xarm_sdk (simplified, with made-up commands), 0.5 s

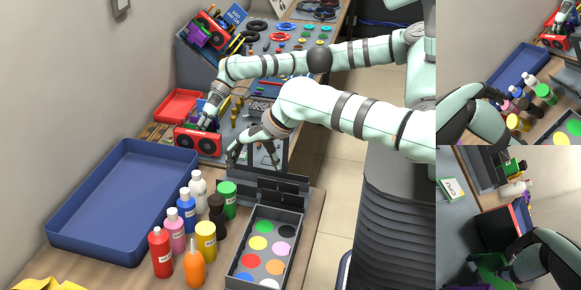R 687 68 57, 42 11 -90, 0 99 12, 9, tips 13 28 105, 18 49 106, 3 50 106. L 424 408 233, -6 0 -100, -100 -1 6, 81, tips 13 10 103, 18 -89 104, 3 -90 105. Base. Camera 216 1151 841, 30 -76 -58, -94 -34 -4
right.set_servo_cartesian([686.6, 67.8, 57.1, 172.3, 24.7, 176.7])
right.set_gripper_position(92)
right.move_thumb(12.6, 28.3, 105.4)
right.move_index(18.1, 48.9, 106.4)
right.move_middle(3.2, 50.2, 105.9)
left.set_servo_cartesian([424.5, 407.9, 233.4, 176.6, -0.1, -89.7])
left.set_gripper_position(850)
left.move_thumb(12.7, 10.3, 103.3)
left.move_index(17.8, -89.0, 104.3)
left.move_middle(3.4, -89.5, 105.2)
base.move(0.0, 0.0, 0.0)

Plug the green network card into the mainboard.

right.set_servo_cartesian([686.7, 67.6, 85.3, 172.4, 24.6, 176.7])
right.set_gripper_position(0)
right.move_thumb(14.6, 44.4, 99.3)
right.move_index(16.7, 38.1, 101.8)
right.move_middle(3.2, 46.1, 103.8)
left.set_servo_cartesian([425.0, 407.7, 233.3, 176.6, 0.0, -89.7])
base.move(0.0, -0.1, 0.0)
